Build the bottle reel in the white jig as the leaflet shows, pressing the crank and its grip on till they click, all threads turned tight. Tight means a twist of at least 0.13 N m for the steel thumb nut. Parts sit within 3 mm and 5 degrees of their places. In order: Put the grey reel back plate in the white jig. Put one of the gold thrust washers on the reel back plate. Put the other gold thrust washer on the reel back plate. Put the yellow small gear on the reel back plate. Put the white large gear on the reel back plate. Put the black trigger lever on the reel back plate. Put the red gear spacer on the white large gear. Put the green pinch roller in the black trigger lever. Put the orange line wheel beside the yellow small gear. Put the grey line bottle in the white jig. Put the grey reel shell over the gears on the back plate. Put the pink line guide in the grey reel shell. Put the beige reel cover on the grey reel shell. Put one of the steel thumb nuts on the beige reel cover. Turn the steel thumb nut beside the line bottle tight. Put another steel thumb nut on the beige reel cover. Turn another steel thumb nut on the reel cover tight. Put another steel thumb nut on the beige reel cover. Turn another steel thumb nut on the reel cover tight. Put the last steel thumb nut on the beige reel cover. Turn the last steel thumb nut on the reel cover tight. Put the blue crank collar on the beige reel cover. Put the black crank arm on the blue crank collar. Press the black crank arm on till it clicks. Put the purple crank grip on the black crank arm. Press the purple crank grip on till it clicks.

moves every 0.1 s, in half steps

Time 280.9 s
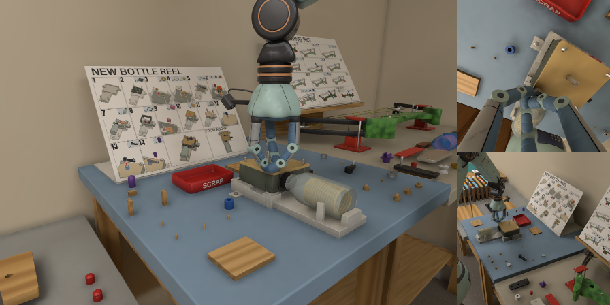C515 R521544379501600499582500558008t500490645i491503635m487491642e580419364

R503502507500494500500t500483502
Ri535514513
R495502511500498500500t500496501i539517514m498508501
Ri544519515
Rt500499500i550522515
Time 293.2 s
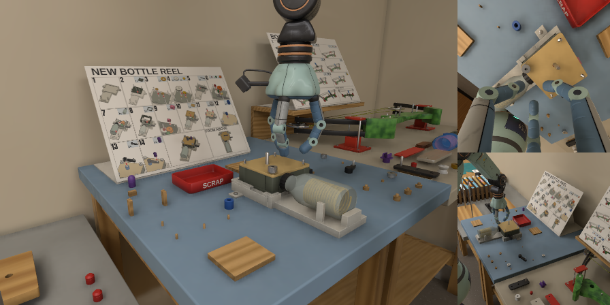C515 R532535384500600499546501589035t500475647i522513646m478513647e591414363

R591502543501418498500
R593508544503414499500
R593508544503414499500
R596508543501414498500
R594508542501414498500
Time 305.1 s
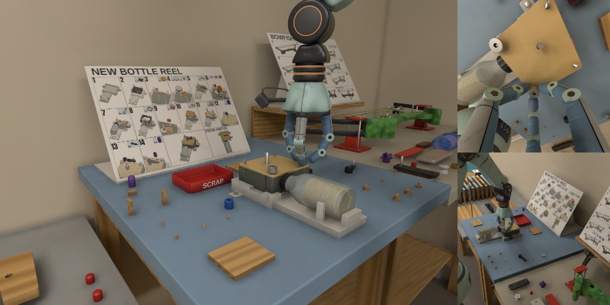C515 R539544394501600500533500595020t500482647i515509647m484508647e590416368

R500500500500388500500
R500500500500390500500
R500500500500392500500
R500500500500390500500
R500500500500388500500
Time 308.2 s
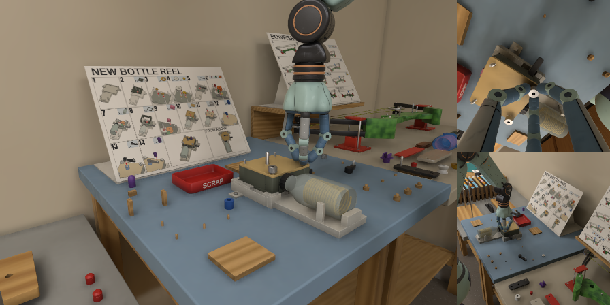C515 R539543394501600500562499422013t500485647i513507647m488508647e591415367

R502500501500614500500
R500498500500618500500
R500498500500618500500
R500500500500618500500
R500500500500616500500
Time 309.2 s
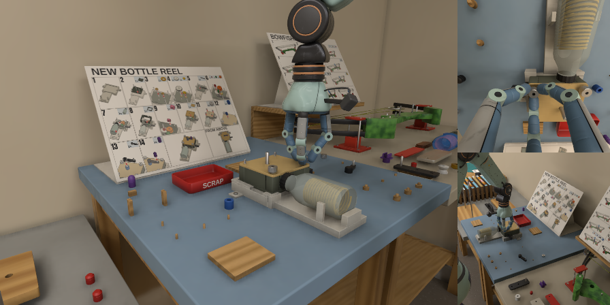C515 R539544394501600500400501497013t500486647i513507647m487507647e590416368

R502498501500618500500
R502498501499616502500
R500498500500618500500
R500498500500618500500
R500498500502618501500
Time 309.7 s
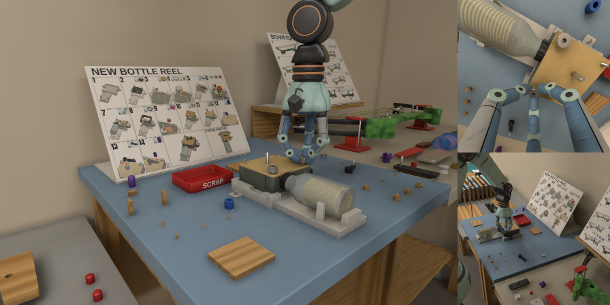C515 R539544394501600499454501589013t500486647i513508647m487507647e590416368

R502498501502618501500
R502498501500618500500
R500498500500618500500
R500498500500618500500
R501498498500618500500
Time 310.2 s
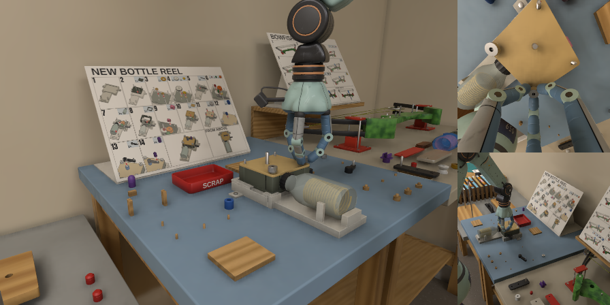C515 R539543394501600500560500580013t500485647i513507646m488507646e590416368

R503500499500616500500
R502500501500616500500
R500498500500618500500
R500498500500610500500t500506497i493499497m505496497
R500498500502566501500
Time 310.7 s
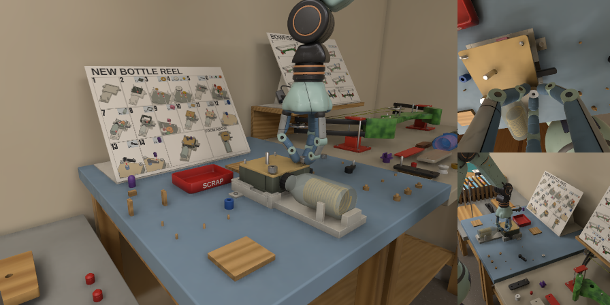C515 R539544394501600499599499484013t500485647i513507646m487507647e590416368

R500498500500524500500
hold
hold
hold
Ri494497498m506495497
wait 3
R503498499t500503499i497499499m503498499
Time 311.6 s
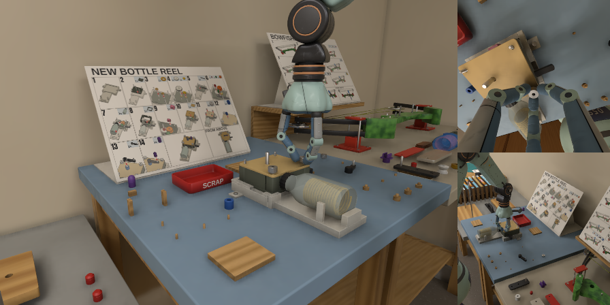C515 R539543394501600499597499474013t500486647i512508647m487507647e591416368

R501498498500492500500t500501500i500500499m501500500
R501498498503452499500t500498500i502501500m498501500
R500498500503412499500t500497500i503502500m497502500
R500500500500392500500t500498499
R502500501500390500500m499501500
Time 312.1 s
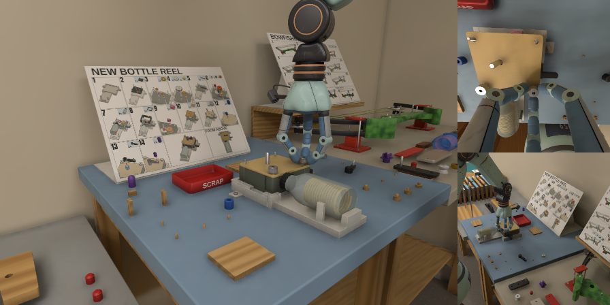C515 R539543394501600500596499529019t500482647i515509647m484509647e591415367

R502500501500390500500i501500500
R500500500500390500500
R500502500501390498500
R500502500501390498500
R500500500498392499500
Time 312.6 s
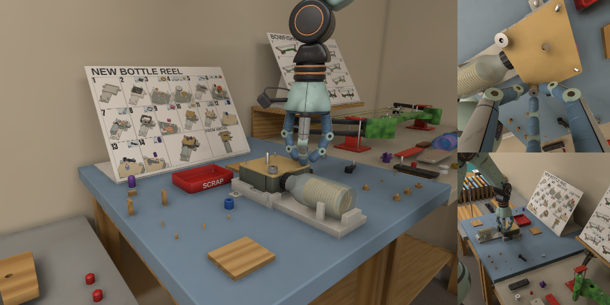C515 R540543394501600501522499597020t500482647i516509647m484509647e591415367

R500500500498390499500
R500500500500390500500
R500500500500388500500
R500500500501390498500
R500500500501390498500
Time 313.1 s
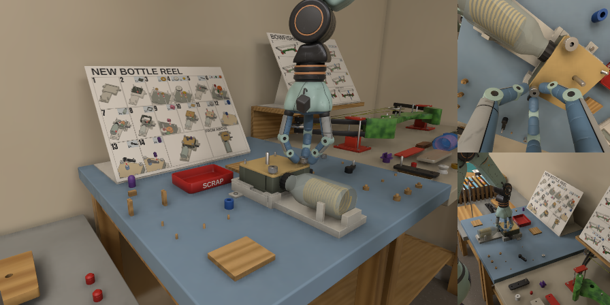C515 R540543394501600500427500568020t500482647i516509647m484509647e591415367

R500500500500390500500
R500500500500388500500
R500500500501390498500
R498500499501390498500
R498500499498388499500
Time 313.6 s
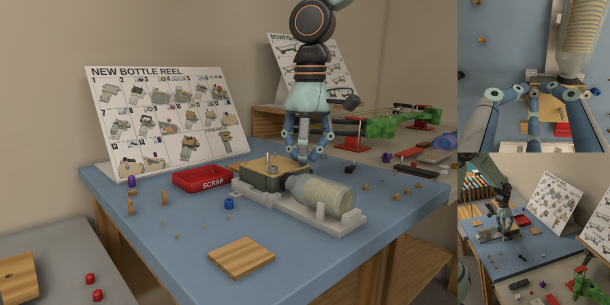C515 R540543394501600501405501470020t500482647i516509647m484509647e591415367

R500500500498390499500
R502500501501390498500
R500500500501390498500
R500498500500390500500
R500500500500390500500
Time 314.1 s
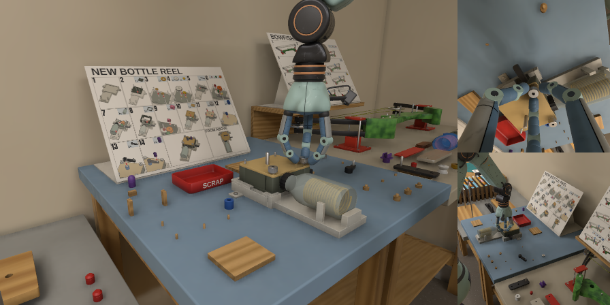C515 R540543394501600500478500402020t500482647i516509647m484509647e591415367

R500500500500390500500
R500500500500388500500
R500500500500388500500
R500500500501396498500
R500500500501438498500
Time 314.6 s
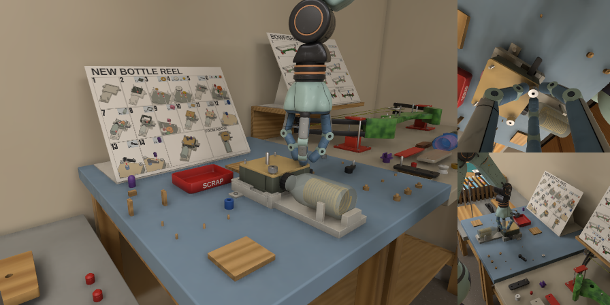C515 R540543394501600500572500431020t500482647i516509647m484509647e591415367

R500500500500478500500
hold
hold
hold
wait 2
R500502500
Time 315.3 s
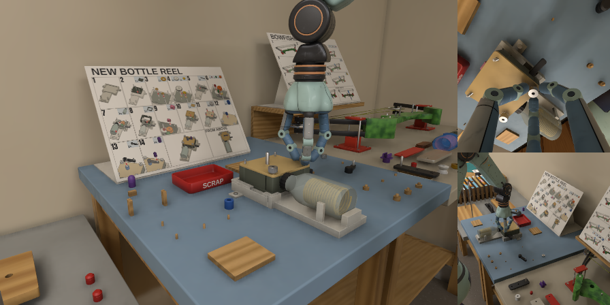C515 R540543394501600500579500438020t500482647i516509647m484509647e591415367

hold
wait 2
R497500501t500505500i495497500m505497500
R497500501500502500500
R499500502500508500500t500505500i495497499m505497499
R500500500500522500500t500501499
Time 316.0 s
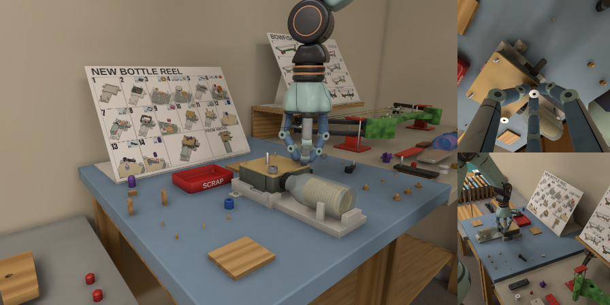C515 R539544394501600500577500436014t500486647i513508648m486508648e590416367

R500500500500560500500t500504498i493496496m507496496
R500500500500596500500m507495496
R500500500499612502500
R500500500501616503500m506496497
R500500500500618500500t500505498
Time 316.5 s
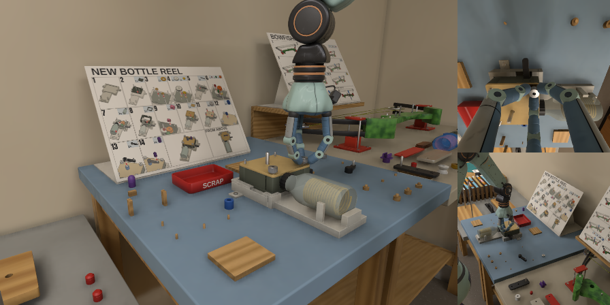C515 R539544394500600500502500400013t500486647i513507647m488507647e591415367

R500500500500618500500
R500500500500618500500
R500498500499616502500
R500500500499616502500
R500500500500616500500
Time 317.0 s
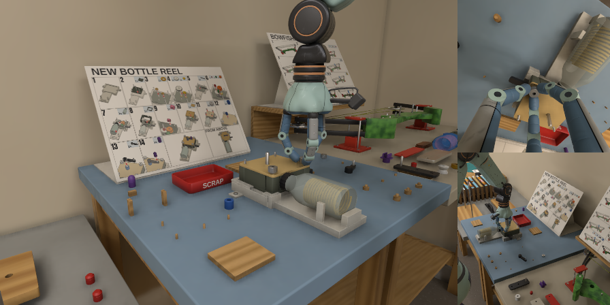C515 R539544394500600500417500444013t500486647i513507647m488507647e591415368

R498498499500618500500
R498500499499616502500
R500500500499618502500
R500498500500618500500i492498497m505496497
R499498502500618500500
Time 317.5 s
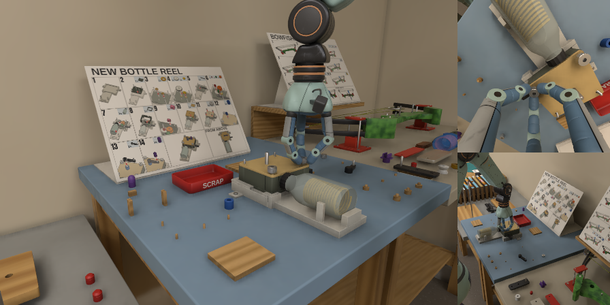C515 R539544394501600500420501559013t500486647i513507647m488507647e590416367

R500500500500618500500
R500500500502616501500
R500500500501616503500
R502498501499616502500
R502498501500618500500
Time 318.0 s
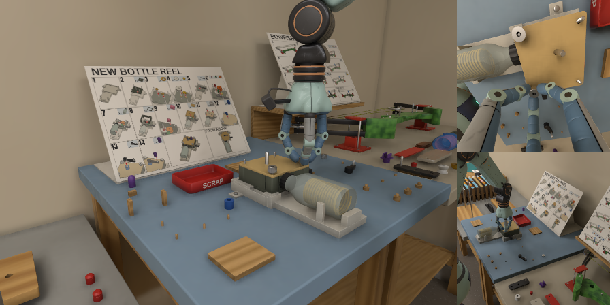C515 R539544394501600500518500598013t500486647i513507647m487507647e590416368

R500500500500618500500
R500500500499616502500
R500498500502616501500
R500498500500618500500
R500500500499618502500
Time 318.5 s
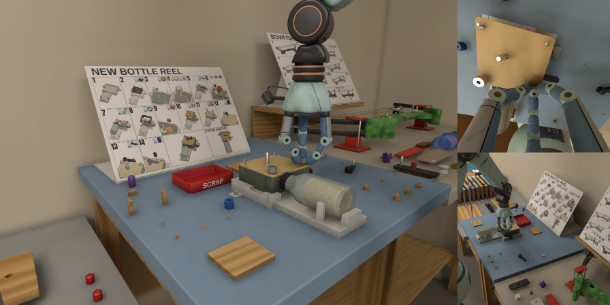C515 R539544394501600500596499527013t500486647i513507647m487507647e590416368

R502500501500608500500
R500498500500568500500
R500498500500524500500
hold
hold
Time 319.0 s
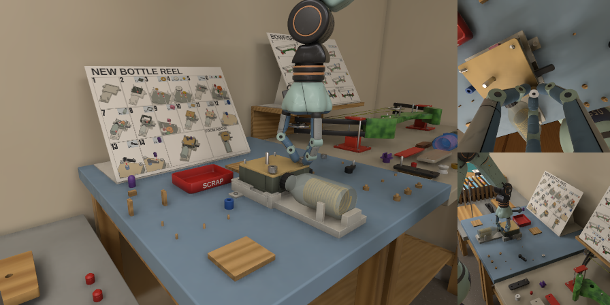C515 R539544394501600500597499475013t500486647i513507647m487507647e590416368

Rt500504498i495498497m505498498
R500500500500490500500t500501499i498499499m502499499
R500500500500452500500t500499500i501501500m499501500
R503498499500412500500t500497500i503501500m497502500
R503498499500394500500t500496500i503501500m497502500
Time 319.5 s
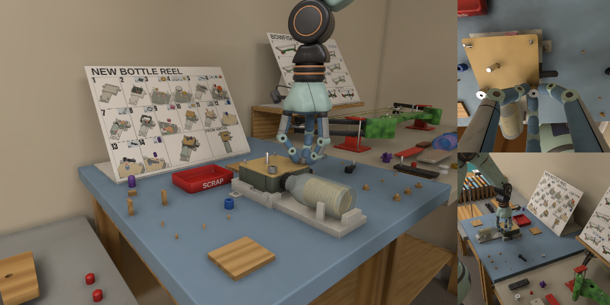C515 R540544394500600500598500520018t500483647i514509647m485508647e591415368

R500500500500390500500m498501500
R500500500501388498500
R500500500501388498500
R500500500500390500500m501500500
R500500500500392500500t500501500i500500499
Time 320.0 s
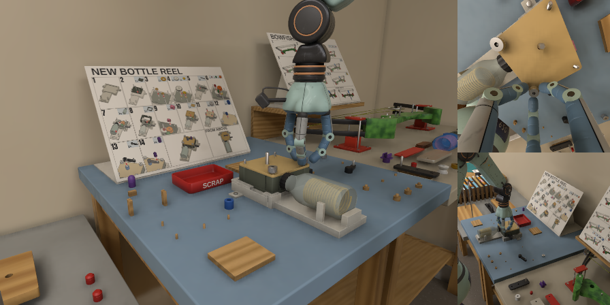C515 R540544394501600500531500595021t500481647i516509647m484509647e591415367

R500500500500390500500m501500499
R500500500500390500500
R500500500500390500500
R500500500501390498500
R500500500501388498500
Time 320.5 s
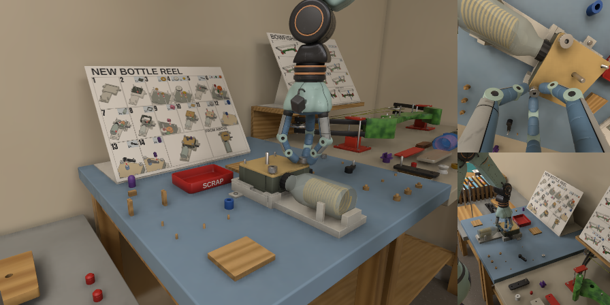C515 R540544394500600501433500574020t500482647i516509646m484508646e591415367

R500500500498390499500
R500500500498392499500
R500500500501390498500
R500500500501388498500
R500500500500390500500
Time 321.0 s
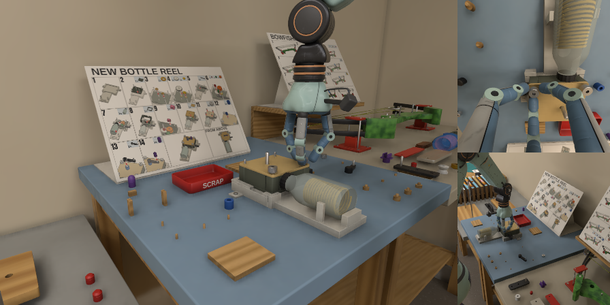C515 R540544394501600500401501490020t500482647i516509646m484508646e591415367

R500500500500390500500
R500500500500388500500
R500500500500388500500
R500500500501390498500
R500500500501390498500
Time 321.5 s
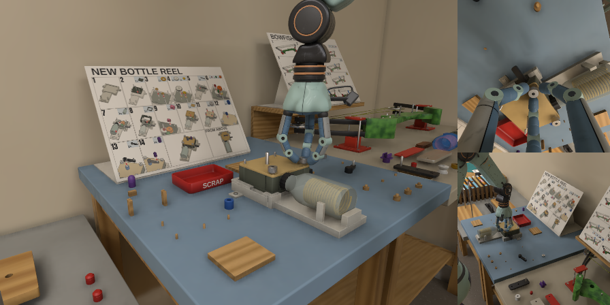C515 R540544394501600500470500405020t500482647i516509646m484508646e591415367

R500500500500390500500
R500500500500390500500
R500500500500390500500
R500500500500390500500
R500500500500396500500
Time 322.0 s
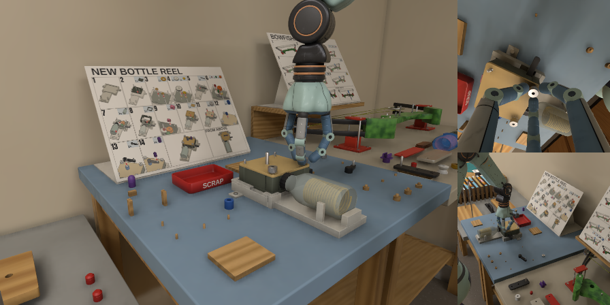C515 R540544394500600500567499426020t500482647i516509646m484508646e591415367

R500500500500436500500
R500500500500478500500
hold
hold
Rt500505500i496498500m504498500
R500500500500502500500
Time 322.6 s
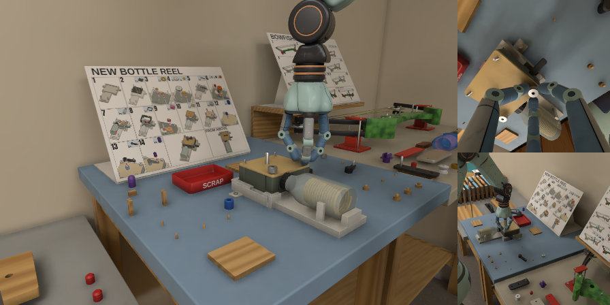C515 R540544394500600500580499440019t500483647i515509646m485508646e591415368

R500500500500508500500t500505500i496497500m504498500
R500502500500522500500t500502499i500499500m501500500
R500502500500560500500t500505497i496497497m504497497
R500500500500596500500i494497497m505496497
R500500500500614500500
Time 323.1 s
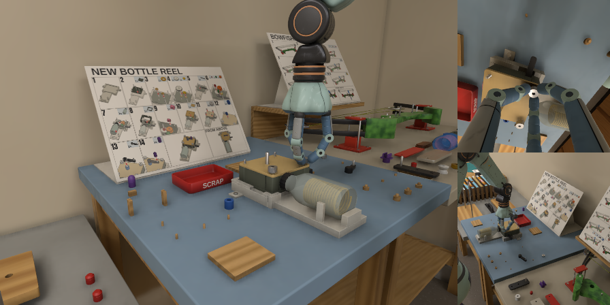C515 R539544394501600500537500407013t500485647i513507646m488508646e590416368

R500500500500618500500t500505498
R500500500500620500500
R500500500500618500500
R500500500500618500500
R500500500500618500500
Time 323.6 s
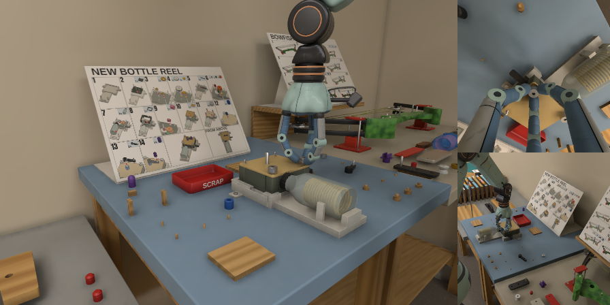C515 R539544394501600500432501427013t500485647i513507646m488508646e590416368

R500500500499618502500
R500500500499618502500
R502500501500618500500i495498498m504495498
R500500500500618500500
R501500498500618500500
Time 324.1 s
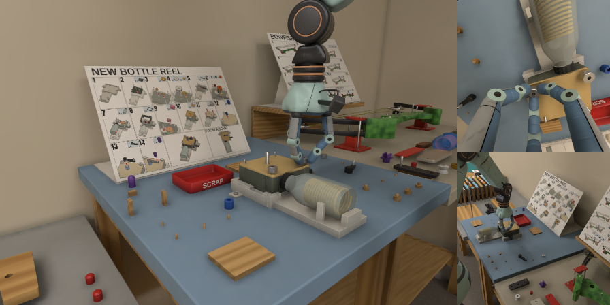C515 R539544394501600500404501529013t500486647i513508646m487508647e590416368

R500500500500620500500
R500500500499620502500
R500500500501618503500
R500500500500616500500
R500500500500618500500
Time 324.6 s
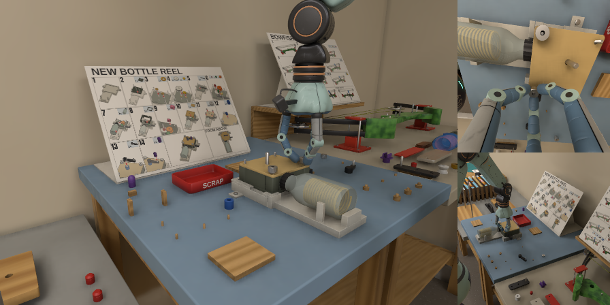C515 R539544394501600500485500599013t500486647i513508646m487507647e590416368

R500500500500620500500
R500498500499618502500
R500500500499616502500i495498497m504494497
R500500500500618500500
R500500500500618500500
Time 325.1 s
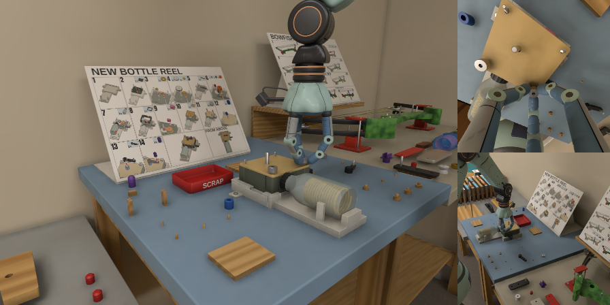C515 R539544394501600500576500565013t500486647i512508646m487507646e590416368

R500500500502618501500
R500498500502618501500
R500498500500608500500
R500500500500568500500
R500500500500526500500
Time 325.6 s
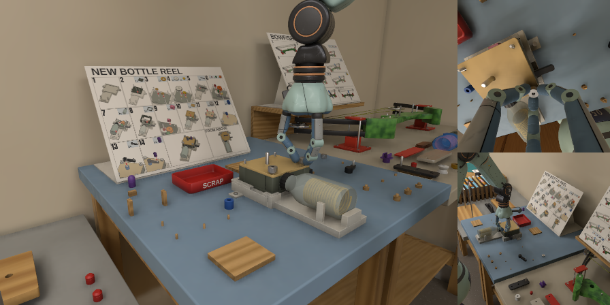C515 R539544394501600500597499474013t500485647i512508646m487507646e590416368

Rt500504499i497498499m504496498
Ri498498499m503496498
Rt500503498m503497498
R500500500500498500500t500501499i499499499m501499499
R500500500500490500500t500499500i501501500m499500500
R500500500500452500500t500497500i502502500m497501500
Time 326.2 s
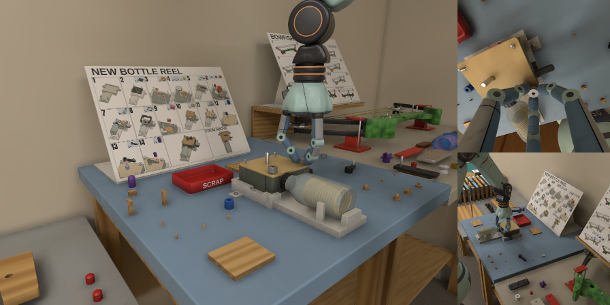C515 R539544394501600500598499482016t500484647i513509646m486507647e590416368

R500500500500412500500t500498500m498501500
R500500500500394500500
R500500500500390500500t500499500i500499500
R500500500500390500500i500499500m500501500
R500500500500390500500i501499500
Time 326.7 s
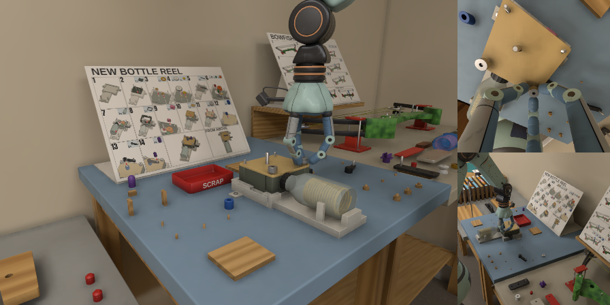C515 R539544394500600500568500574019t500482647i514509646m485508647e591415368

R500500500500390500500
R500500500500388500500
R500500500500388500500
R500500500500390500500
R500500500501390498500
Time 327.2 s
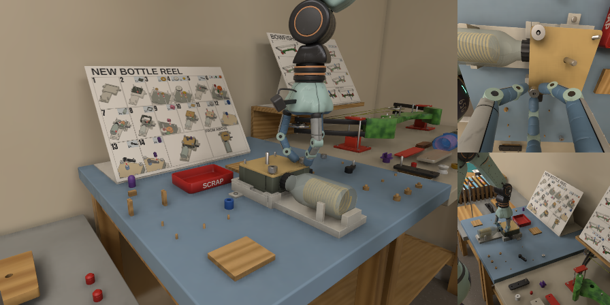C515 R540544394500600500469500595020t500482647i515509646m485509647e591415368

R500500500501388498500
R500500500500388500500
R500500500500388500500
R500500500500390500500
R500500500500390500500
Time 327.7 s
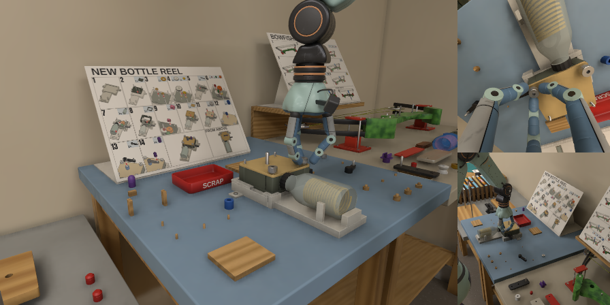C515 R540544394500600500405500530020t500482647i515509646m485509647e591416368

R500500500500390500500
R500500500500390500500
R500500500500390500500
R500500500503388499500
R500500500503388499500
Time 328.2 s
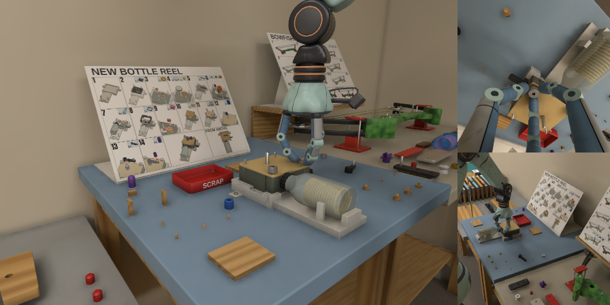C515 R540544394500600500435500424020t500482647i515509646m485509647e591416368

R500498500500388500500
R500500500500390500500
R500500500500388500500
R500500500500388500500
R500500500500398500500
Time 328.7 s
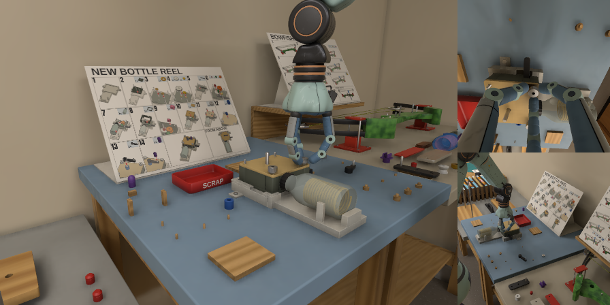C515 R539544394500600499533499406020t500482647i515509646m485509647e591415368

R500500500500436500500
hold
R500500500502496501500
hold
hold
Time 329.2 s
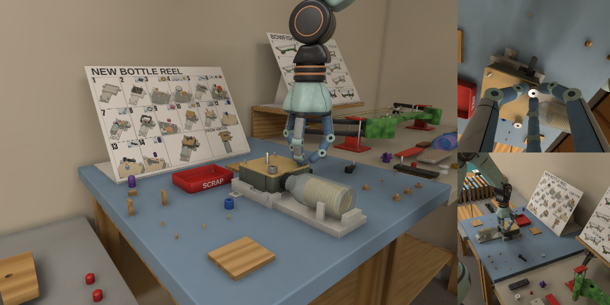C515 R539544394500600500551500414020t500482647i515509646m485509647e591415367

R499500502500502500500t500506499i497498500m504498500
hold
R500502500500508500500t500506500i496498501m504498500
R500502500500522500500t500501499i499499499m502499499
R500500500498556499500t500504498i495497497m506496497
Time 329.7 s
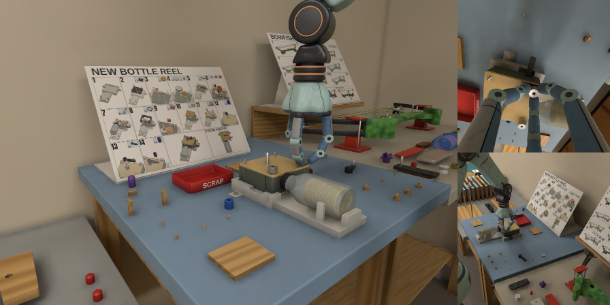C515 R539544394500600500538500407015t500485647i514508647m487508647e591415368

R500500500498590499500
R500500500500606500500t500504498m505496497
R501500498500610500500
R500500500500610500500m504496497
R500500500500612500500
